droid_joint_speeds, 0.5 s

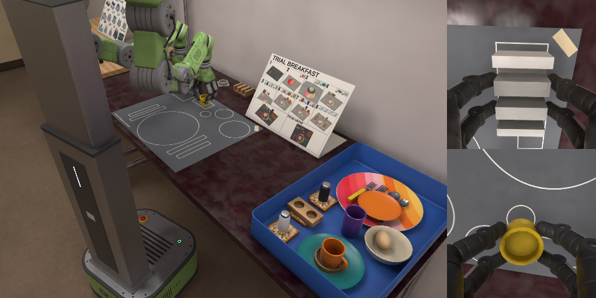R joints -19 -16 66 51 44 -125 -25, 473 -63 84, 0 0 -100, 4 100 0, 31, tips 19 -23 146, 18 23 146, -18 23 146, -18 -23 146. L joints -7 7 43 50 137 124 -52, 559 141 74, 1 0 -100, 96 -27 1, 51, tips 19 34 146, 18 -33 146, -18 -33 146, -18 34 146. Torso joints 774. Base. Camera -606 -921 823, 66 46 -60, 57 -82 0

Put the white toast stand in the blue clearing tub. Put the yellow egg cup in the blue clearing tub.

[0.29, 0.20, 0.20, -0.20, 0.24, -0.36, -0.05, 0.88, 0.000, 0.001, 0.001, 0.000, -0.002, -0.001, 0.000, -0.002, -0.001, 0.000, 0.002, -0.001, -0.22, -0.28, 0.50, 0.11, -0.42, 0.61, -0.09, 0.71, 0.000, 0.000, 0.000, 0.000, 0.000, 0.000, 0.000, 0.000, 0.000, 0.000, 0.000, 0.000, 0.000, 0.000, 0.000, 0.000]
